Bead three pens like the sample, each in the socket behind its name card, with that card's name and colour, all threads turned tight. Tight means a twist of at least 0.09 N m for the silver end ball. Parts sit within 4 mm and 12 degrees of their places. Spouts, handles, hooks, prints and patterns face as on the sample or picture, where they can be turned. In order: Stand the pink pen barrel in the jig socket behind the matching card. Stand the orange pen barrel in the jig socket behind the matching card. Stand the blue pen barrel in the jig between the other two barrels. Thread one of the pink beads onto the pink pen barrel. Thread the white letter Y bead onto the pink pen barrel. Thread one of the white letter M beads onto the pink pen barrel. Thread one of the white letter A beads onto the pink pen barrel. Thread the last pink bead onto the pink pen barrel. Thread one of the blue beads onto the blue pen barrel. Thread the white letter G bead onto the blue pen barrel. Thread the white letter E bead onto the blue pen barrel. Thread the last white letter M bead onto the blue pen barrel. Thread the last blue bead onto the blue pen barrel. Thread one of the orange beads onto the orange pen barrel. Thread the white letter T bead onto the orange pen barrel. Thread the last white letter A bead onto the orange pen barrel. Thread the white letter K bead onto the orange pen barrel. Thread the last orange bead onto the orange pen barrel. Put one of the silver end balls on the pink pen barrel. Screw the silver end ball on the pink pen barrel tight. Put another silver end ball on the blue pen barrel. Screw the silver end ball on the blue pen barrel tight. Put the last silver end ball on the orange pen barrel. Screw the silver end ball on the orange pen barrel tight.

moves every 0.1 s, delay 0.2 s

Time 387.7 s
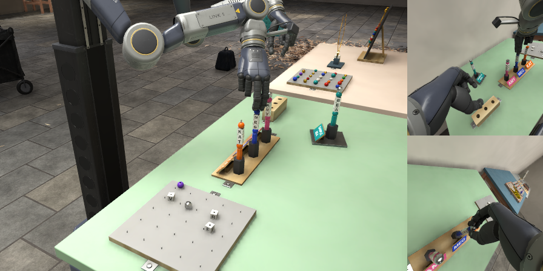C528 R533579456499600500504500400009t515535625i524558626m506559625r490541556l478542551e461543453 L559565534479591464436515576018t515477624i515429626m506457574r490460566l479461559e487558579

R498500500500453500500r500499503l500499503
R498500500500453500500m500501500r500499507l501498506
R498499500500453500500l500499503
R498499500500452500500r500500504l500500503e475500482
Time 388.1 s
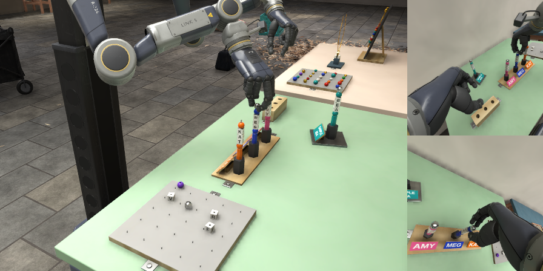C528 R532579456500600500566500425019t514530625i524564625m506564625r490541559l478541554e446550443 L558565534479591464437515576018t515477624i515429626m506457574r490460566l479461559e487558579

R499500499500452500500r500500502l500500502
R499500498500453500500r500500502l501499502
R499500498501453500500l501500501
R499499499501452500500r500500501l501500501
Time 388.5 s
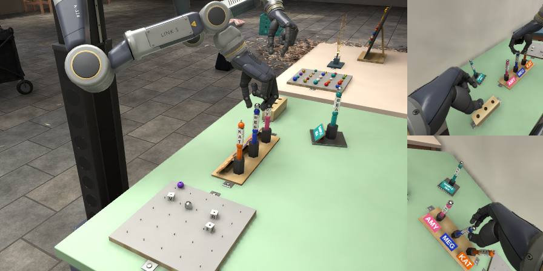C528 R532579456500600499600500496020t514529625i524564626m506564625r490540565l478540558e434549434 L558564534479591464437515576018t515477624i515429626m506457574r490460566l479461559e487558579

R499499499500452500500l500500501
R499499499500452500500
R499499500501452500500
R499499500501452500500
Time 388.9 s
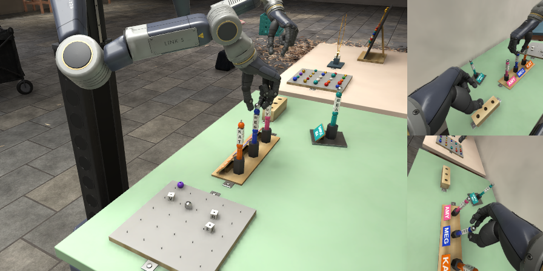C528 R532579455500600499584501555020t514529625i524564626m506564625r490540566l479539559e437543426 L558565533479591464437515576018t515477624i515429626m506457574r490460566l479461559e487558579

R500499500500454500500
R500498500500461500500
R499498501500469500500
R498499501500482499500
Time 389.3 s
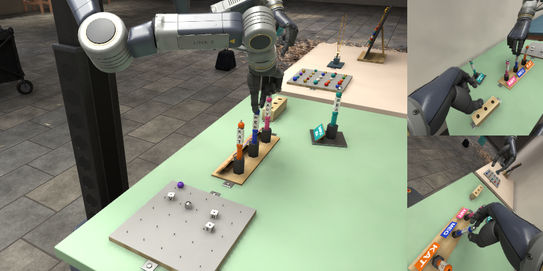C528 R532579455500600500528500596020t514529625i524564626m506564625r490540566l478539560e452532424 L558565533479591464437515576018t515477624i515429626m506457574r490460566l479461559e487558579

R498499500
hold
hold
hold
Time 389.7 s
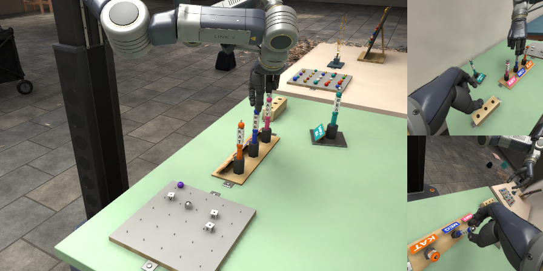C528 R533579455500600500499500600020t514529625i524564626m506564625r490540566l478539560e460527427 L558565534479591464437515576018t515477624i515429626m506457574r490460566l479461559e487558579

hold
R499500500500501500500t501506500i500494500m500495500
R499500500500502500500
R498499500500503500500t500506500i499494500m500495500e499498497
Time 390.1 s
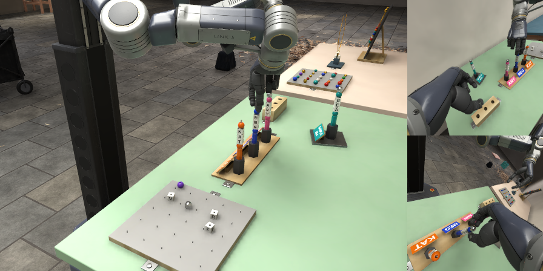C528 R533579455500600500500500600018t515530625i524563626m506563625r490540566l478539560e460527427 L558565534479591464437515576018t515477624i515429626m506457574r490460566l479461559e487558579

R498499500500505500500t500505500i499494500m500495500
R499500500500515500500t500505500i500494500m500495500
R498500500500527500500t500502499i500498499m500499499
R497500500500539500500t501507497i499497498m500498498r500500499l500500499
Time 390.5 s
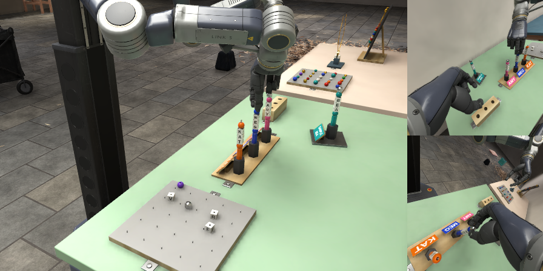C528 R533579455500600500507500600008t515535625i524557626m506558626r490540566l478539560e459527426 L558565534479591464437515576018t515477624i515429626m506457574r490460566l479461559e487558579

R498500500500548500500t502511496i499496498m500497498r500500497l501500497
R498500500500553499500e461526501
R498499501500553499500m500496498r500500497l501501497
R499499502501552500500r500500497l501500498
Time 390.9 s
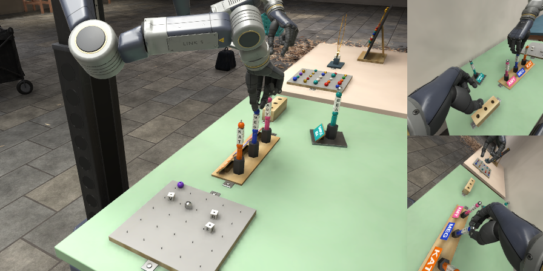C528 R532579455500600499571501570006t515536624i524556626m506558625r490540563l479539557e441540424 L558565533479591464437515576018t515477624i515429626m506457574r490460566l479461559e487558579

R500500501501551500500t502508498l500500498
R500500501500552500500r500500497l500500498
R499499500499553500500
R499499500499553500500t502509497r500501497l500501498
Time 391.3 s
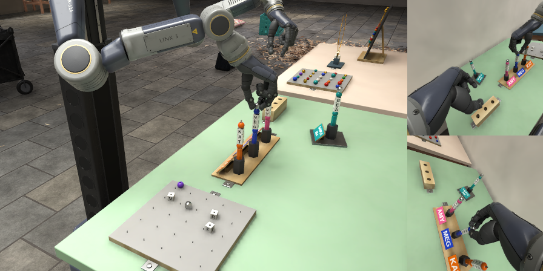C528 R532579456500600501600500501006t515536624i524556626m507558625r490540560l479540555e434549432 L558564533479591464437515576018t515477624i515429626m506457574r490460566l479461559e487558579

R500500500500554500500e529499520
R500500500500554501500
R500500499499554501500i498495498r500501498l500501498
R499500500499554501500
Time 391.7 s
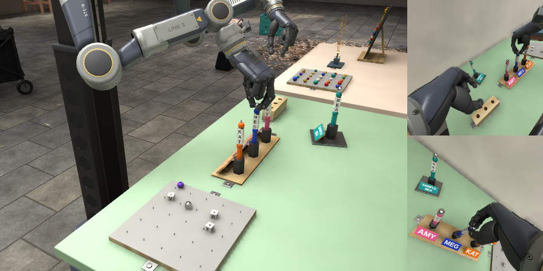C528 R532579456501600501577500437006t515536624i524556626m507558625r490541558l479541553e440551440 L558564534479591464437515576018t515477624i515429626m506457574r490460566l479461559e487558579

R499499500499553501500e543480525
R499499500500545501500r499502499
R499499500500535501500
R498499500500521501500
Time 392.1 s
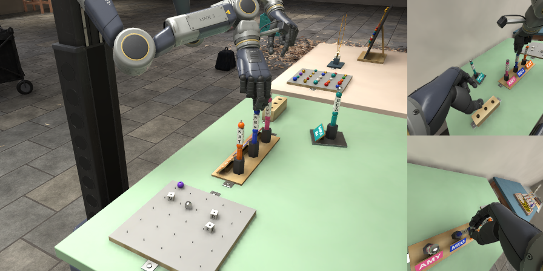C528 R533579456500600500504500400006t515536624i524556625m506558625r490542556l478541551e461543452 L559565534479591464437515576018t515477624i515429626m506457574r490460566l479461559e487558579

R498499500500508500500
R498499500
hold
Rt501507498i499496499m500497499
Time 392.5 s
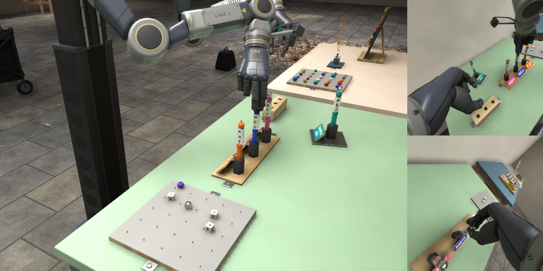C528 R533579456500600500484500401006t515536624i524556625m506558625r490543556l478541551e465540456 L558565534479591464437515576018t515477624i515429626m506457574r490460566l479461559e487558579

R499499500500499500500t500503500i500499500m500499500
R499499500500496500500t500499500i500501500m500501500
R498499499500487500500t500498500i500502500m500502500
R498500499500477500500t500497500i500503500m500503500
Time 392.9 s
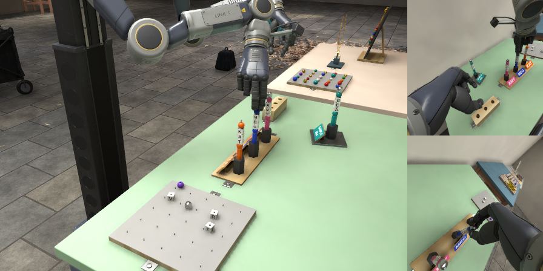C528 R533579456500600500486500401007t515535625i524557626m507558625r490543556l478541551e465540456 L558565534479591464437515576018t515477624i515429626m506457574r490460566l479461559e487558579

R498500499500466500500t500496500i500504500m500504500
R498499499500457500500t500496500i500506500m500504500r500499502l500499501e469515475
R497499500500453500500r500498506l501498505
R498500500500453500500r500499504l500499504
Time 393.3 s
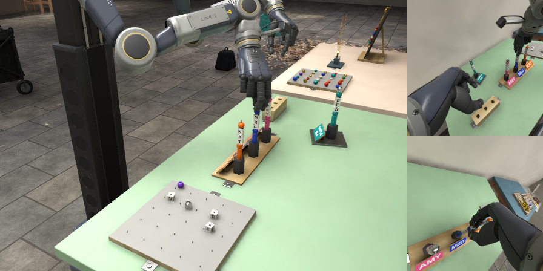C528 R533579456500600500526500403015t515531625i524561626m507562625r490543556l478541551e458545451 L558565534479591464437515576018t515477624i515429626m506457574r490460566l479461559e487558579

R498500500501453500500m500501500r500497504l500499503e465509481
R498499500500453500500t500499500r500498504l500500502
R498499499500452499500
R499500499500452499500l501500502e480496479
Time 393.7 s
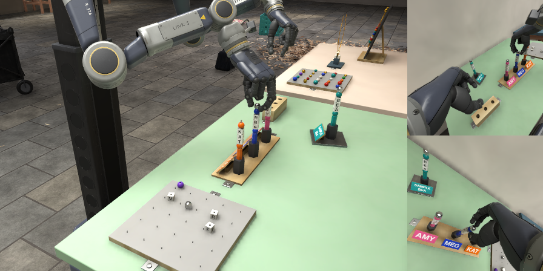C528 R532579456499600500583501444020t515530624i524565626m507564625r490540561l478540555e443550441 L558564534479591464437515576018t515477624i515429626m506457574r490460566l479461559e487558579

R499500499500453500500r500500502
R499500498500453500500l501500502
R499500498501452500500r500501501
R499499498501452500500r500501501
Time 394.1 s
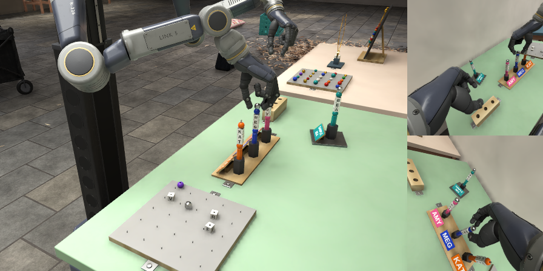C528 R532579456500600499599500511021t515529624i524565626m507565625r490539565l479539558e434549432 L558565534479591464437515576018t515477624i515429626m506457574r490460566l479461559e487558579

R499499499500453500500l500500501
R499499500500452500500
R499499500500452501500
R500498500501453500500
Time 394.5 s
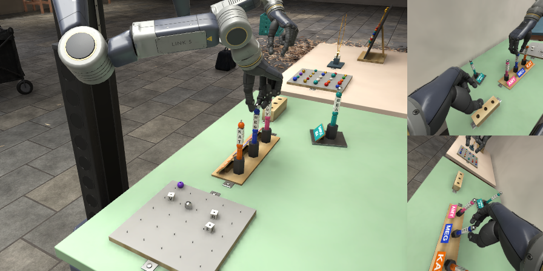C528 R532579455500600499568501573021t515529624i524565626m507565625r490540566l479540559e440540424 L558565533479591464437515576018t515477624i515429626m506457574r490460566l479461559e487558579

R500498501501459500500
R500498501500468499500
R499498500500482499500
R498499500500493500500
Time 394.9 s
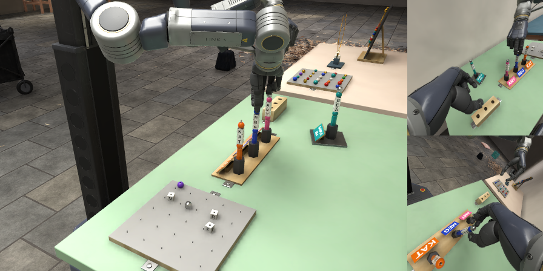C528 R533579455500600500510500599021t515529624i524565626m507565625r490540566l478540559e456529425 L558565533479591464437515576018t515477624i515429626m506457574r490460566l479461559e487558579

hold
hold
hold
hold
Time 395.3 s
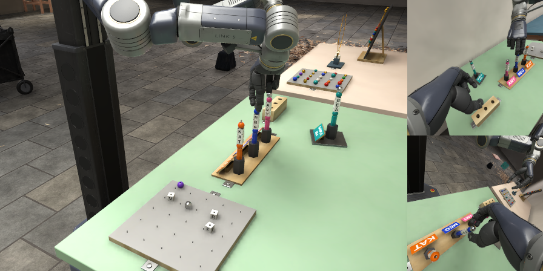C528 R533579455500600500499500600021t515529624i524565626m507565625r490540566l478540559e461526427 L558564534479591464437515576018t515477624i515429626m506457574r490460566l479461559e487558579

R499500500500502500500t500505500i500493499m500495500
R498500500500503500500
R498499500500503500500t500505500i500494500m500495500
R498499500500504500500t500505500i500496500m500495500
R499499500500515500500t500505500i500495500m500495500e487507493
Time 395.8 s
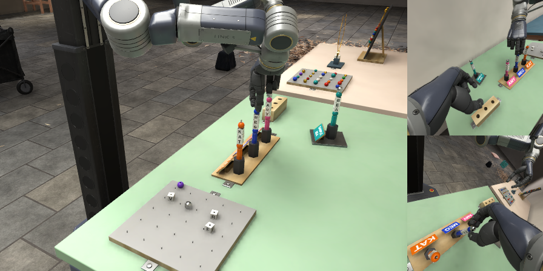C528 R533579455500600500502500600011t515533624i524559625m507560625r490540566l478540559e460526426 L558565534479591464437515576018t515477624i515429626m506457574r490460566l479461559e487558579

R499500500500527499500t500500499i500494500m500499500
R497500499500539499500t501504499i499499500m499498499
R497500499500548500500t502509497i499498499m499496498r500500498l500500499
R498500500500552500500t502512497i499498498m500495498r500500497l501500497e462524501
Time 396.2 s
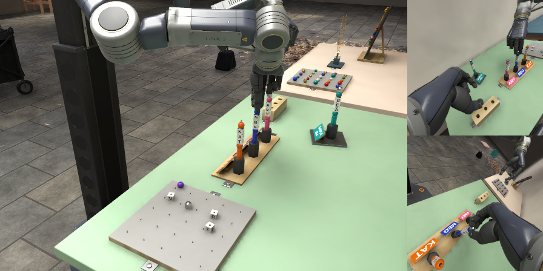C528 R533579455500600500530500595008t514534625i524555626m507558626r490540566l478540559e449533423 L558565534479591464437515576018t515477624i515429626m506457574r490460566l479461559e487558579

R499500501500551500500t502510497m500495498r500500497
R499500502500550500500i499495498r500500497l501501497
R499499501500551500500r500500497
R499499501500552500500r500500497l500500498
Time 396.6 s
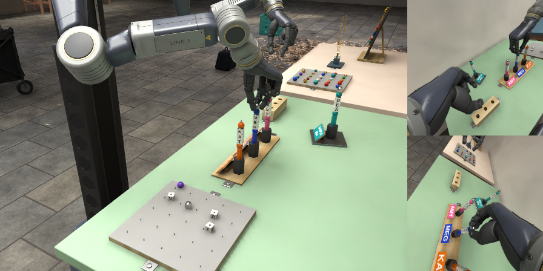C528 R532579455500600500587501549006t515536624i524556625m506558626r490540563l479540557e436543426 L558564533479591464437515576018t515477624i515429626m506457574r490460566l479461559e487558579

R500500500500553500500m500494498r500500497l500500498
R500500500499554500500
R499500499499554500500r500501497l500501498e528500520
R499500499499554500500
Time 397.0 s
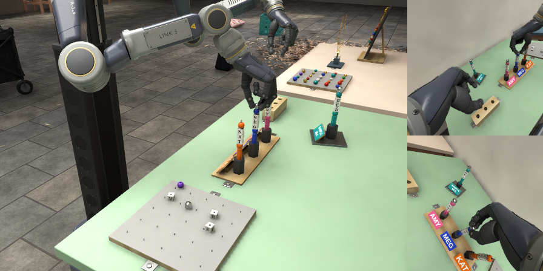C528 R532579456500600501599500484006t515536624i524556625m506558626r490540560l479540554e435549434 L558565534479591464437515576018t515477624i515429626m506457574r490460566l479461559e487558579

R500499499500554501500
R500499500500554501500m499495498r500501499l500501498
R499499500499553501500e543481525
R499499500499546501500
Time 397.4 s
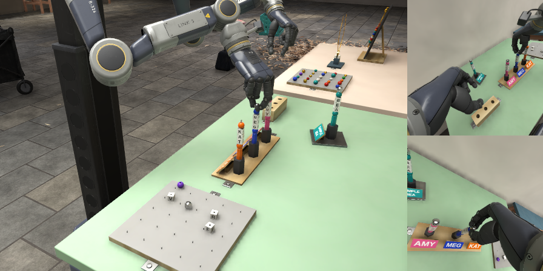C528 R533579456500600501557500418006t515535624i524556625m507557626r490541557l478541552e448548443 L558565534479591464437515576018t515477624i515429626m506457574r490460566l479461559e487558579

R499499500500537500500r499501499
R498499500500522500500
R498499500500508500500
hold
